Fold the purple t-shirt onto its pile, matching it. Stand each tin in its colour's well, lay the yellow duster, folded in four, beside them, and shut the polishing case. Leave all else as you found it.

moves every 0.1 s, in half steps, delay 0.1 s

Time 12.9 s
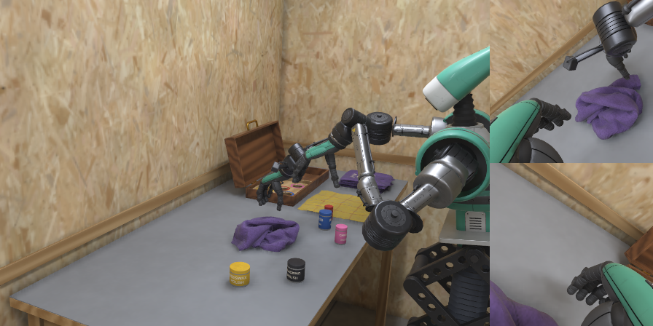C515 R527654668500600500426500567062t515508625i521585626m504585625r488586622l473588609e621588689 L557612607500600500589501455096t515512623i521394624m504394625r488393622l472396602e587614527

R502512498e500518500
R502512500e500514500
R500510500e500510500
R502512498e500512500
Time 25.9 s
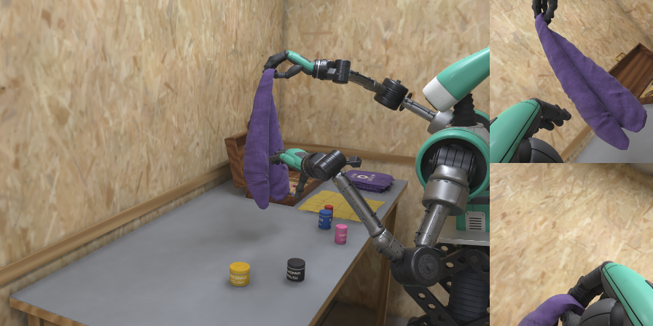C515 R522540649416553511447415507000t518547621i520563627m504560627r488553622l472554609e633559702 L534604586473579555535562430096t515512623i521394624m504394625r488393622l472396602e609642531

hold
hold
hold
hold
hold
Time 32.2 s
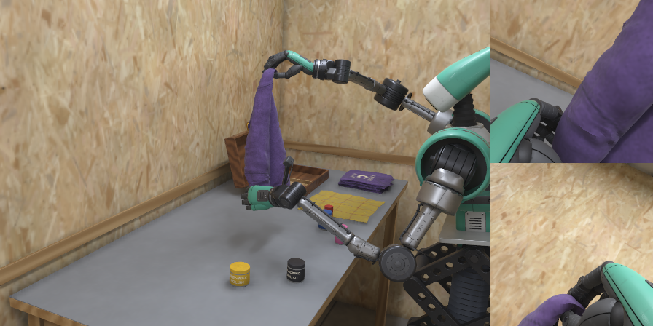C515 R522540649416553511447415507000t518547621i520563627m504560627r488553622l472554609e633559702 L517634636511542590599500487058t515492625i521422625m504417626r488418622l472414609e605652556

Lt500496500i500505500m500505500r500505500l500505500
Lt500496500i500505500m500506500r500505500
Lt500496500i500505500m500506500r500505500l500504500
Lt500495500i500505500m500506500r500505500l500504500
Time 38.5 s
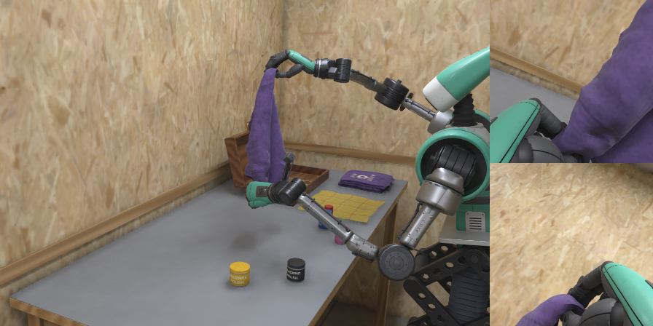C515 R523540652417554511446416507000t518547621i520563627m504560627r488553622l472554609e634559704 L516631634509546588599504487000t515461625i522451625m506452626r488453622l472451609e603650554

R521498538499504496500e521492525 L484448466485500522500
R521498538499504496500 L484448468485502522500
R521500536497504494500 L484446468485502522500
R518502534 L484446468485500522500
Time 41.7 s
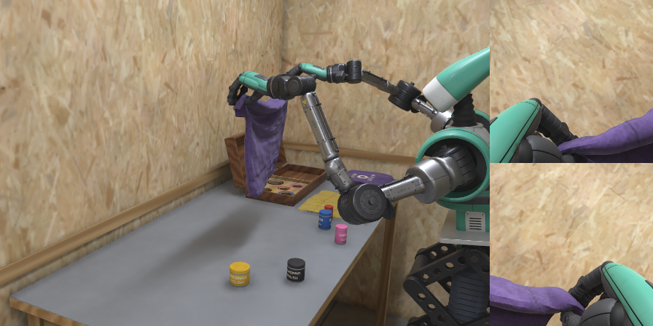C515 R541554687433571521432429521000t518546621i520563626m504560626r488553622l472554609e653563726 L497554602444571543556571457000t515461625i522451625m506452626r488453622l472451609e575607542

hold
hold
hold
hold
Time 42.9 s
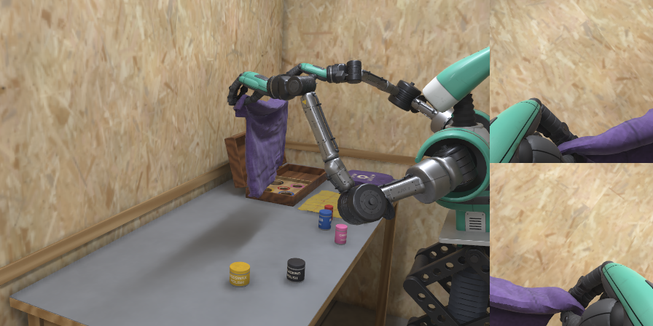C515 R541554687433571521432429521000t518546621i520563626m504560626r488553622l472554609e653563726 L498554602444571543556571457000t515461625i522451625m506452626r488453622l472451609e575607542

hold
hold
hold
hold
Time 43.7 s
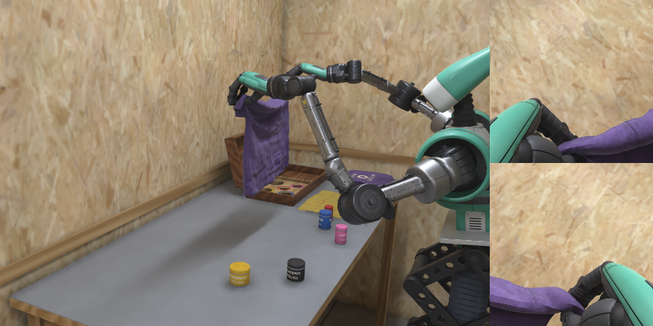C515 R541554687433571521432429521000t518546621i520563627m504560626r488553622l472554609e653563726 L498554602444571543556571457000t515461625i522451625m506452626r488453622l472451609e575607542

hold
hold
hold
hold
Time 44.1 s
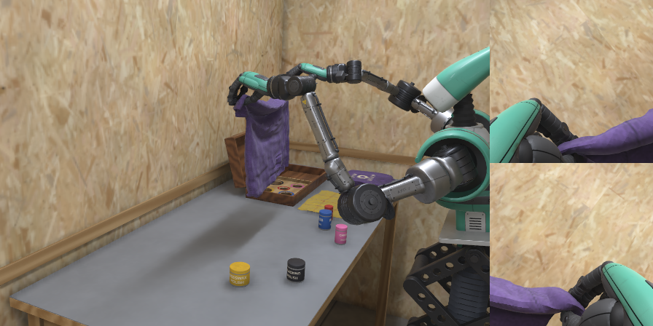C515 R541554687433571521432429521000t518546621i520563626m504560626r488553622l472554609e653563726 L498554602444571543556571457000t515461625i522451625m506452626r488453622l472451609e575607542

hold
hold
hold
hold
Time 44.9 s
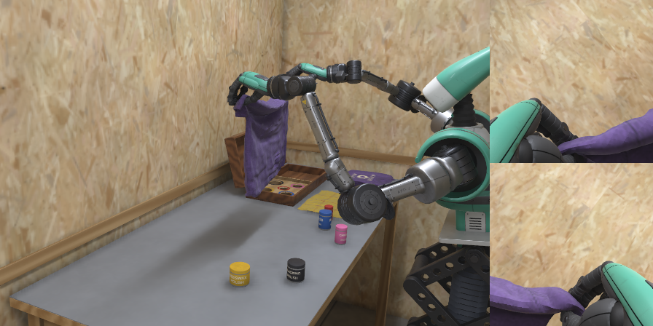C515 R541554687433571521432429521000t518546621i520563626m504560626r488553622l472554609e653563726 L498554602444571543556571457000t515461625i522451625m506452626r488453622l472451609e575607542

hold
hold
hold
hold
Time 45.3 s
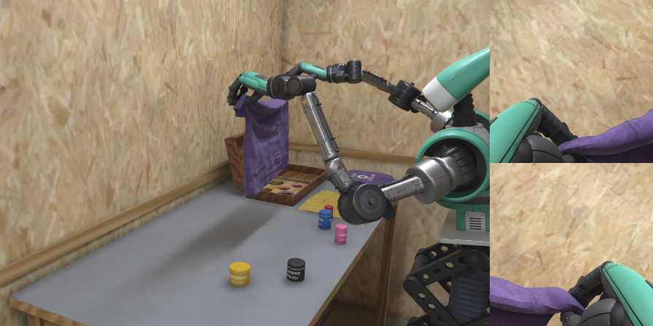C515 R541554687433571521432429521000t518546621i520563626m504560626r488553622l472554609e653563726 L498554602444571543556571457000t515461625i522451625m506452626r488453622l472451609e575607542

hold
hold
hold
hold
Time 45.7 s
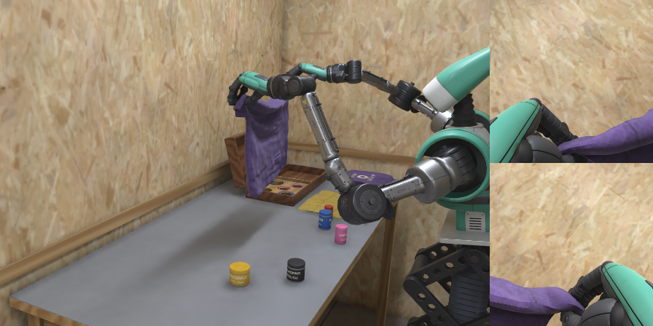C515 R541554687433571521432429521000t518546621i520563626m504560626r488553622l472554609e653563726 L498554602444571543556571457000t515461625i522451625m506452626r488453622l472451609e575607542

hold
hold
hold
hold
hold
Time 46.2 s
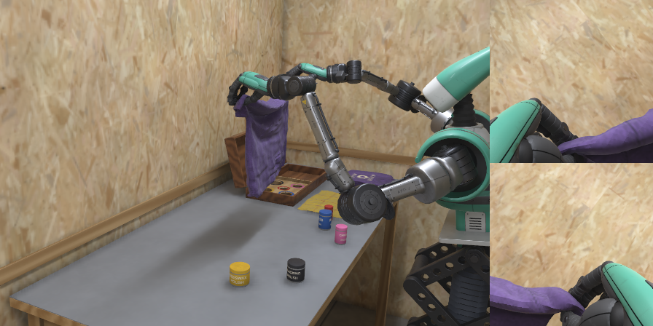C515 R541554687433571521432429521000t518546621i520563626m504560626r488553622l472554609e653563726 L498554602444571543556571457000t515461625i522451625m506452626r488453622l472451609e575607542

hold
hold
hold
hold
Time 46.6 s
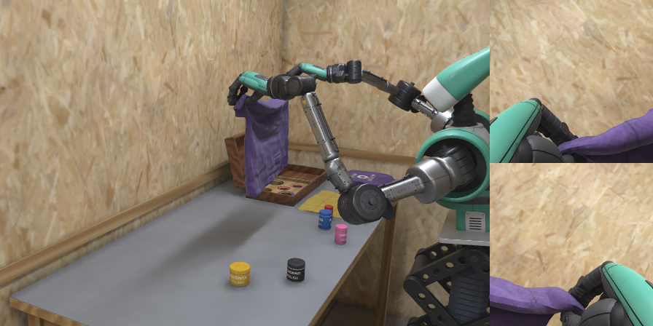C515 R541554687433571521432429521000t518546621i520563626m504560626r488553622l472554609e653563726 L498554602444571543556571457000t515461625i522451625m506452626r488453622l472451609e575607542

hold
hold
hold
hold
hold
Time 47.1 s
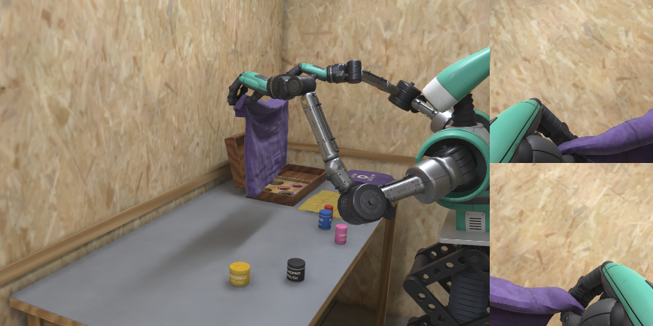C515 R541554687433571521432429521000t518546621i520563627m504560626r488553622l472554609e653563726 L498554602444571543556571457000t515461625i522451625m506452626r488453622l472451609e575607542

hold
hold
hold
hold
hold
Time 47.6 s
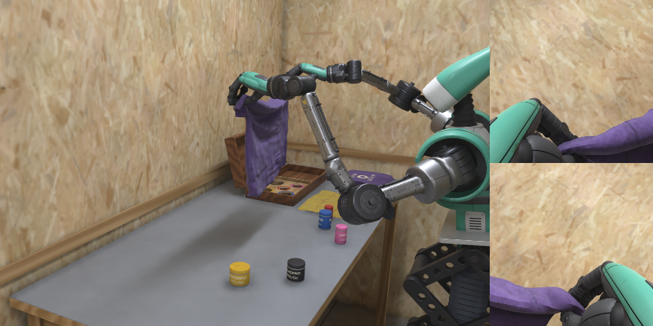C515 R541554687433571521432429521000t518546621i520563627m504560626r488553622l472554609e653563726 L498554602444571543556571457000t515461625i522451625m506452626r488453622l472451609e575607542

hold
hold
hold
hold
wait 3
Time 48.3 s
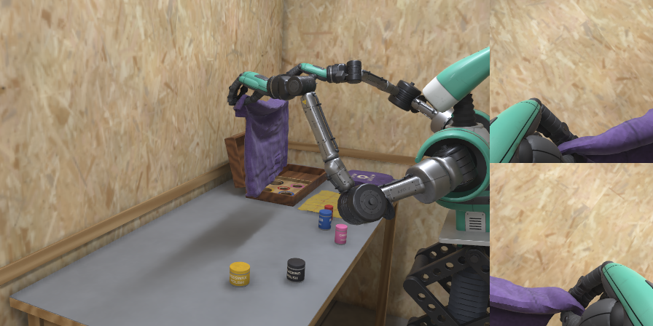C515 R541554687433571521432429521000t518546621i520563626m504560626r488553622l472554609e653563726 L498554602444571543556571457000t515461625i522451625m506452626r488453622l472451609e575607542

hold
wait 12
L502498500
R504500501 L502498502
L504498503 B501502500
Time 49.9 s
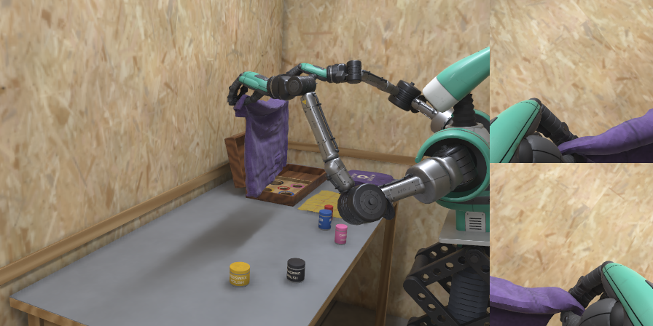C515 R541554687433571521432429521000t518546621i520563627m504560626r488553622l472554609e653563726 L498554602444571543556571457000t515461625i522451625m506452626r488453622l472451609e575607542

R506498503 L507500505 B502503500
R507498505 L506500503 B502504500
R507500505 L506502503 B502505500
R511500509 L511498507 B503506500
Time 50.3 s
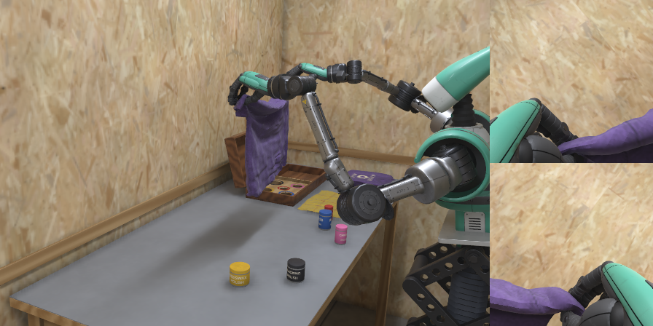C515 R541554687433571521432429521000t518546621i520563626m504560626r488553622l472554609e653563726 L498554603444571543556571457000t515461625i522451625m506452626r488453622l472451609e574607542

R515498508 L515498508 B503507500
R513500510 L513498510 B504508500
R516500512 L516500512 B504509500
R518498512 L518500512 B505509500
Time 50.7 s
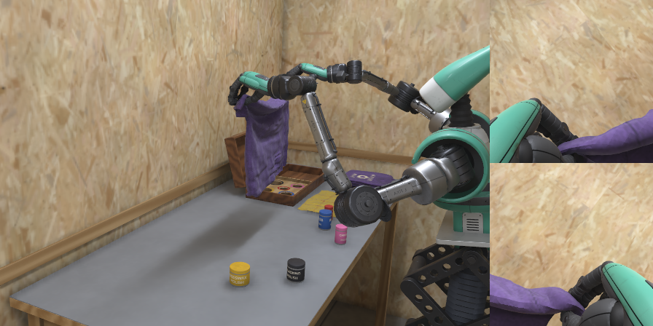C515 R541554687433571521432429521000t518546621i520563626m504560626r488553622l472554609e653564726 L498554603444571543556571458000t515461625i522451625m506452626r488453622l472451609e572607539

R518500514 L518500514 B505510500
R520498516 L520498516 B505511500
R522498517 L522500517 B505512500
R524498517 L522500517 B506513500
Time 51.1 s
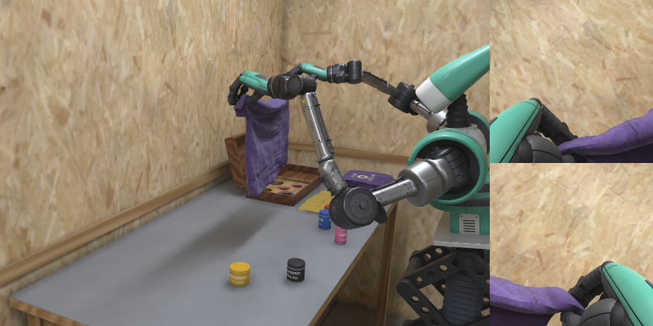C515 R541555687433571521432429521000t518546621i520563626m504560626r488553622l472554609e653565725 L498553603444570543556571458000t515461625i522451625m506452626r488453622l472451609e568608537

R524500517 L524498517 B507513500
R522500517 L525498519 B507514500
R525500521e530500512 L525500521 B507514500
R527498521 L527500521 B507515500
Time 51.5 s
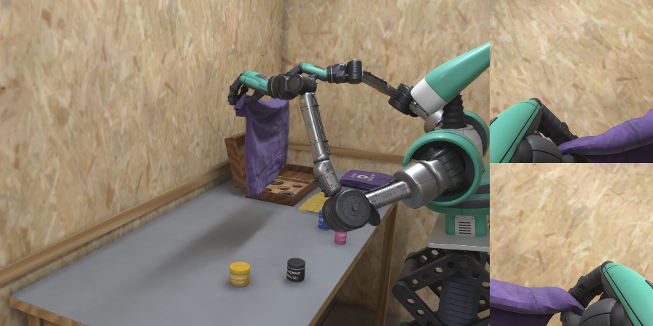C515 R541554687433571521432429521000t518546621i520563626m504560626r488553622l472554609e653567725 L498554603444570543556571458000t515461625i522451625m506452626r488453622l472451609e564608534

R529498519 L529498519 B507515500
R529500521 L529500521 B507516500
R529500521 L529498521 B507516500
R529498522 L529500522 B508516500
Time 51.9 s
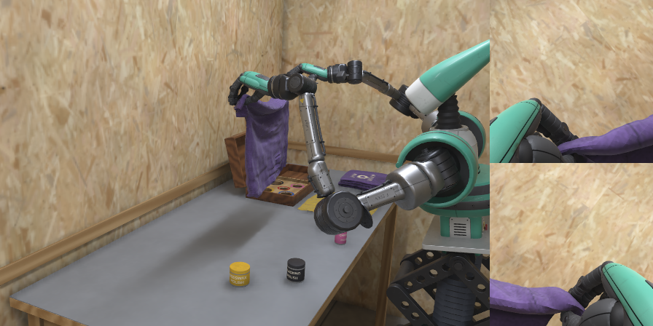C515 R542554687433571521432429521000t518546621i520563627m504560626r488553622l472554609e654568723 L498554603444570543556571458000t515461625i522451625m506452626r488453622l472451609e558609530

R529498522 L529498522 B508516500
R529498522 L529498522 B508516500
R527500523 L529500521 B508516500
R529500521 L529500521 B508516500
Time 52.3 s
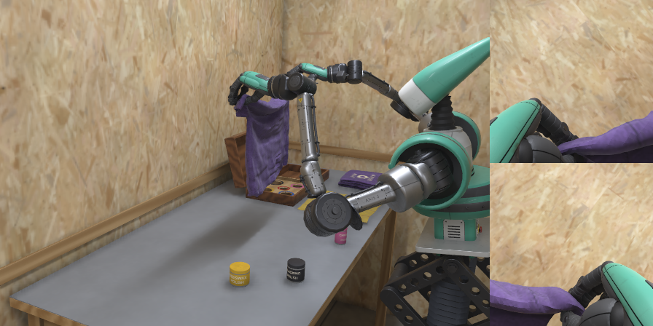C515 R541554687433571521432429521000t518546621i520563626m504560626r488553622l472554609e654570721 L498554603444570543556571458000t515461625i522451625m506452626r488453622l472451609e551609528

R529500522 L529498521 B508517500
R529498522 L529498522 B507516500
R529498521 L529498521 B507516500
R529498521 L529500521 B507515500
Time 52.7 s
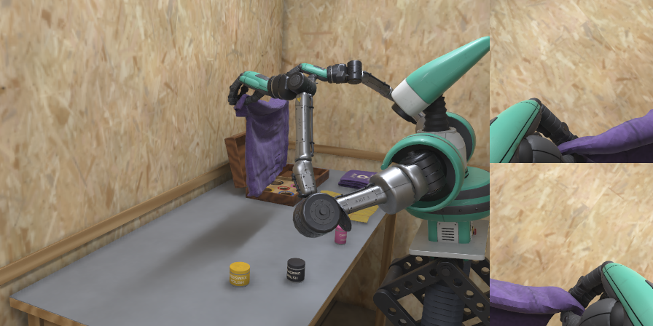C515 R541554687433571521432429521000t518546621i520563627m504560626r488553622l472554609e655572718 L498554603444570543556571458000t515461625i522451625m506452626r488453622l472451609e544608525

R529498521 L527498521 B507515500
R525500519 L525500519 B507514500
R525500519 L525498519 B507514500
R524500517 L524500517 B507514500
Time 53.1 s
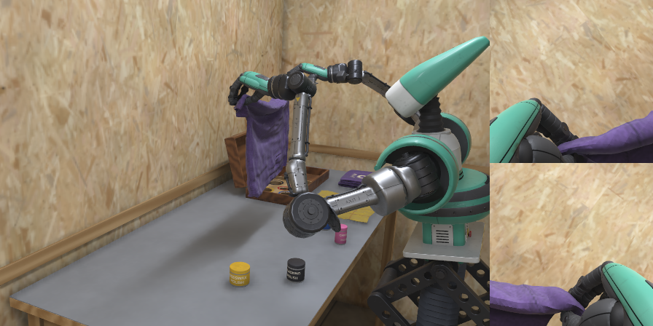C515 R542554687433571521432429521000t518546621i520563627m504560626r488553622l472554609e656574715 L498554603444570543556571458000t515461625i522451625m506452626r488453622l472451609e538607524

R522498517 L524500517 B506513500
R522498515 L522498515 B506512500
R522500515 L520498516 B505511500
R520500516 L520498516 B505510500
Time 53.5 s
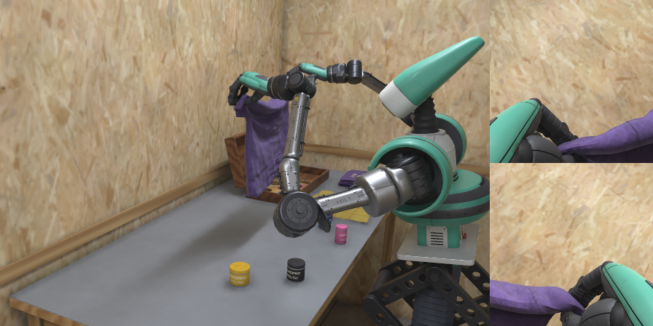C515 R541554687433571521432429521000t518546621i520563626m504560626r488553622l472554609e657576711 L498554603444570543556571458000t515461625i522451625m506452626r488453622l472451609e532607523

R516500514 L518500514 B504509500
R516498512 L516498512 B504509500
R515500510 L513498510 B504508500
R513498508 L513498506 B504507500
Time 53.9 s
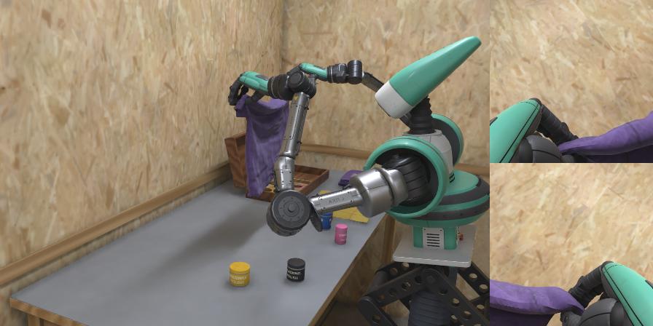C515 R541554687433571521432429521000t518546621i520563626m504560626r488553622l472554609e658577708 L498554603444571543556571458000t515461625i522451625m506451626r488453622l472451609e528606522

R511500509 L511500507 B503506500
R509500509 L511500509 B502505500
R509498505 L509498507 B502504500
L506498503 B501503500
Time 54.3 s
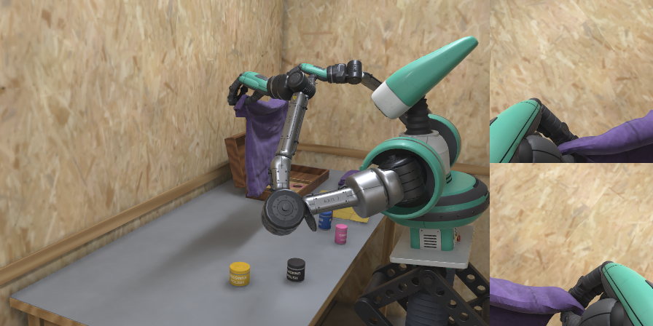C515 R541555687433571521432430521000t518546621i520563626m504560626r488553622l472554609e658578706 L498554603444571543556571458000t515461625i522451625m506452626r488453622l472451609e525605522

R504498501
L502500500
hold
L502498502
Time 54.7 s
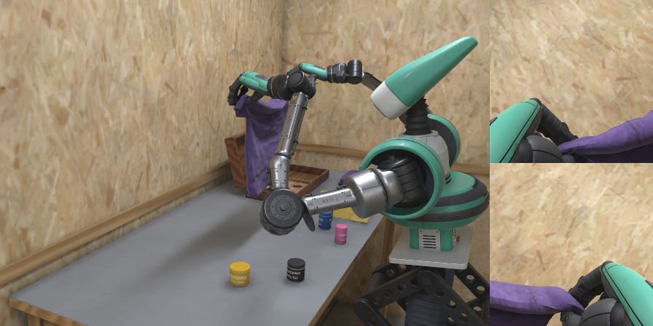C515 R541554687433571521432429521000t518546621i520563626m504560626r488553622l472554609e658578706 L498554603444571543556571458000t515461625i522451625m506451626r488453622l472451609e524605522

hold
hold
hold
hold
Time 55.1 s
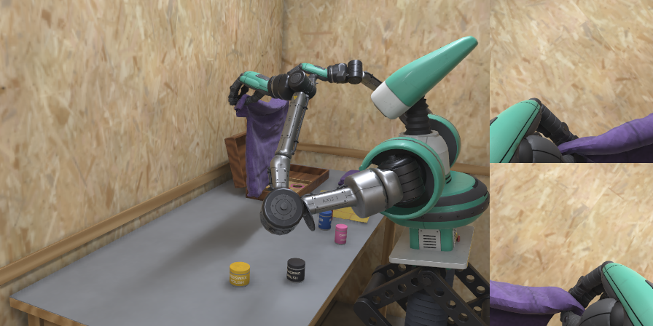C515 R542554687433571521432429521000t518546621i520563626m504560626r488553622l472554609e658578706 L498554603444571543556571458000t515461625i522451625m506451626r488453622l472451609e524605522

hold
hold
hold
hold
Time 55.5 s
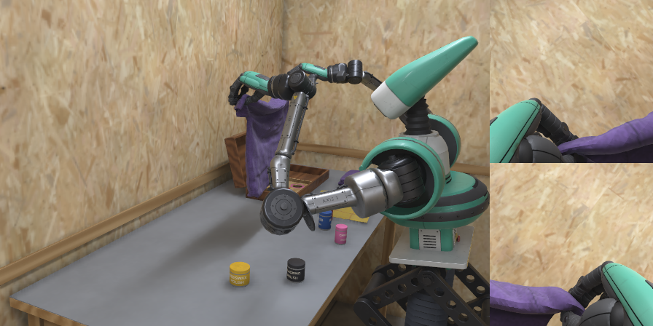C515 R542554687433571521432429521000t518546621i520563626m504560626r488553622l472554609e658578706 L498554603444571543556571458000t515461625i522451625m506451626r488453622l472451609e524605522

hold
hold
hold
hold
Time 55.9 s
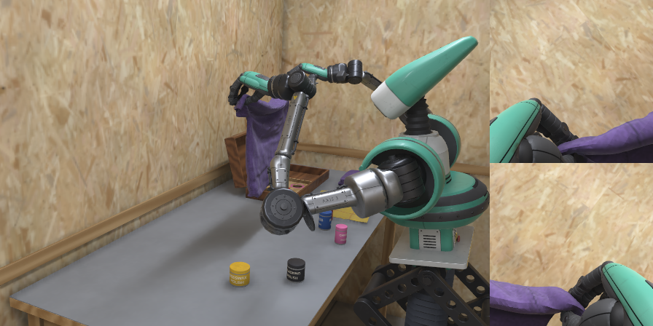C515 R542554687433571521432429521000t518546621i520563626m504560626r488553622l472554609e658578706 L498554603444571543556571458000t515461625i522451625m506451626r488453622l472451609e524605522

hold
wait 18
R501502496500500498500 L501502496
R505504493499498496500 L505504491498502498500
R508508485499496494500 L508510483495504495500
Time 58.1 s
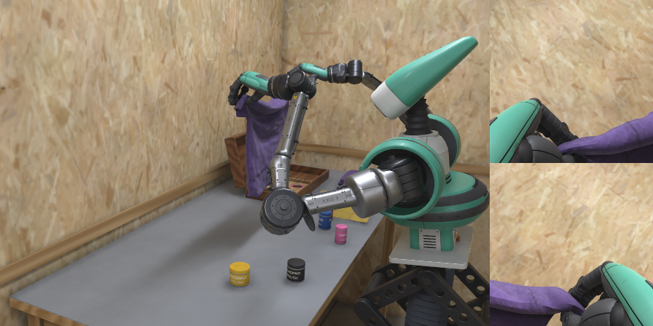C515 R542555687433571521432430521000t518546621i520563626m504560626r488553622l472554609e658578706 L498554603444571543556571458000t515461625i522451625m506452626r488453622l472451609e524605522

R512514480499494492500 L511516476493508491500
R515520474496492488500 L512520470491508491500
R516522470496490484500 L514522466489510489500
R516522468498488484500 L516524464489510489500
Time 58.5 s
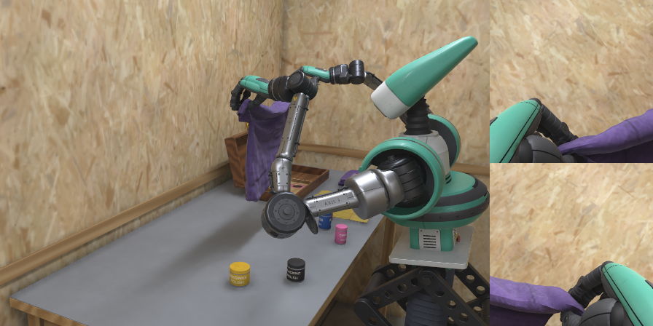C515 R543557684436574518428433519000t518546621i520563626m504560626r488553622l472554609e659579705 L500556599449574543558567453000t515461625i522451625m506451626r488453622l472451609e526606518

R516524468498488484500 L516526464488510487500
R516524470496490484500 L516524466489510489500
R516522470496490484500 L516524466489510489500
R518522469498490486500 L514524464488510487500
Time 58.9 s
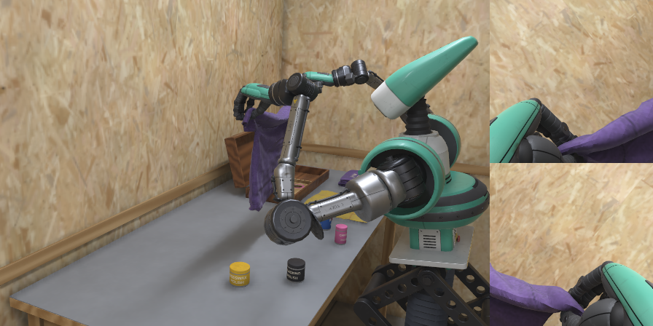C515 R547563676444582511419443514000t518546621i520563626m504560626r488553622l472554609e659578705 L504563591458582539559557443000t515461625i522451625m506451626r488453622l472451609e528608512

R516524468498490486500 L514524464488510487500
R516526470498490484500 L514526466489508489500
R515526472496490484500 L516528470489508489500
R515530478496492486500 L515530474489508489500
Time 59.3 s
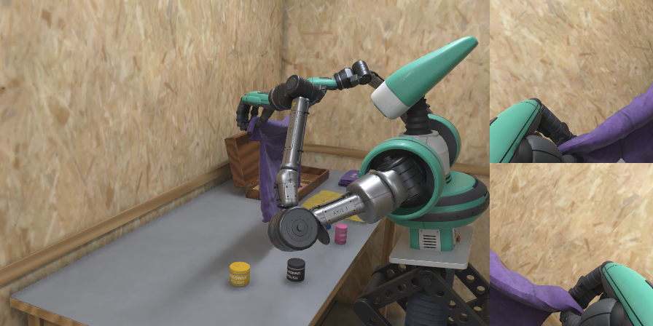C515 R551568670453588506413452509000t518546621i520563626m504559626r488553622l472554609e659578705 L507568583467588535559548435000t514461624i522451625m506451626r488453622l472451609e530610508

R516534482498494486500 L513532478491508489500
R516538486500494486500 L514538484489506491500e519510471
R515538488500494486500 L514540486489506491500e523502461
R515540490498494486500 L515540488489506491500e520504467
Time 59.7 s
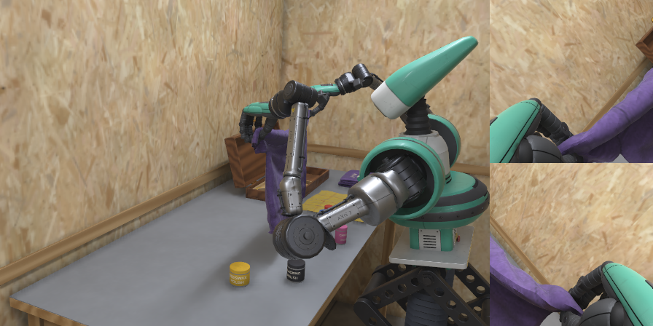C515 R554576665461592503408461505000t518546621i520563626m504559626r488553622l472554609e660579705 L510576579475592530558539428000t514461624i522451625m506451626r488453622l472451609e533613503

R515542492498494488500 L515542490491506491500e518514480
R515542494500494488500 L513542492491506493500
R515542492500494488500 L513542492489506493500
R513538492500496488500 L513538492491504493500
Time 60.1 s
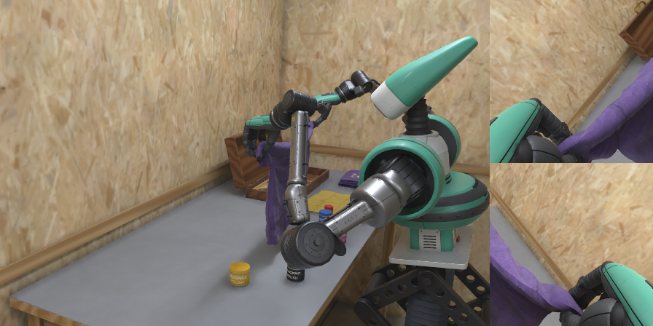C515 R557583664469595501405469502000t519545622i520563626m504559626r488553622l472554609e662581705 L513583577481595525557531424000t514460624i522451625m506451627r488453622l472451609e538615498

R511532495499496490500 L511532493493504493500
R507522495499498492500 L507522493493502495500
R504514498 L505514495496502497500e510496485
hold
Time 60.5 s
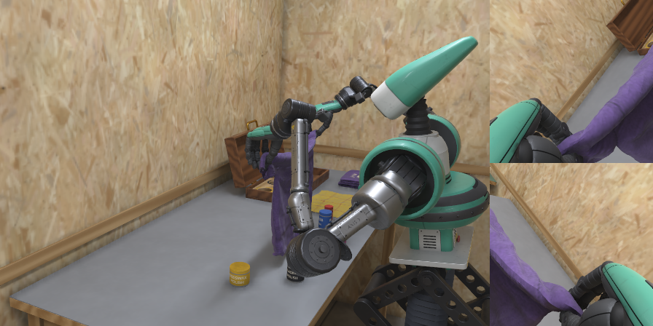C515 R560591662477597500403477499000t519545622i520562626m504558626r488553622l472554609e663582705 L515591575486597519556524421000t514460624i522451625m506451627r488453622l472451609e540618496

R502502500
L500500500
hold
hold
